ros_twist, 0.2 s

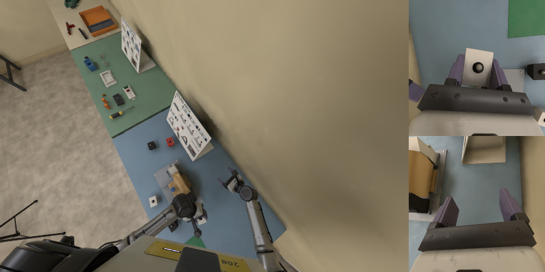R 323 -98 960, 48 66 -58, 81 -59 0, 80. L 91 8 996, -29 -50 -81, -51 80 -31, 45. Base. Head 10 68. Camera 216 10 1803, 37 7 -93, 17 -98 0

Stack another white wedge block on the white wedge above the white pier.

right_twist: {linear: {x: 0.000, y: 0.000, z: 0.000}, angular: {x: 0.00, y: 0.00, z: 0.00}}
right_gripper: {position: 0.080}
left_twist: {linear: {x: 0.043, y: 0.049, z: 0.052}, angular: {x: -0.07, y: -0.37, z: -0.54}}
left_gripper: {position: 0.035}
cmd_vel: {linear: {x: 0.000, y: 0.000}, angular: {z: 0.00}}
head: {pan: 0.00, tilt: 0.00}
